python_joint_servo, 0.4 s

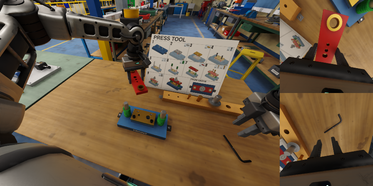R joints 89 67 -86 123 92 -93 -36, 360 -259 93, -1 0 -100, -100 -5 1, 32. L joints 110 36 -113 93 -74 79 90, 478 169 108, 0 0 -100, -60 80 0, 56. Torso joints 415. Base. Head 19 46. Camera 117 26 409, 66 22 -72, 32 -95 0
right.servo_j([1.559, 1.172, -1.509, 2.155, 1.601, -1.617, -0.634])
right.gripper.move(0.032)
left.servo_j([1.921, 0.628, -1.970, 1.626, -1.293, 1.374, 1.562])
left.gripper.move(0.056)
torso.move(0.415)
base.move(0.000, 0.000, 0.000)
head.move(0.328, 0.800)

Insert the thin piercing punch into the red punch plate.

right.servo_j([1.573, 1.035, -1.504, 2.053, 1.607, -1.628, -0.636])
left.servo_j([1.941, 0.564, -1.862, 1.756, -1.283, 1.434, 0.947])
left.gripper.move(0.046)
head.move(0.330, 0.799)
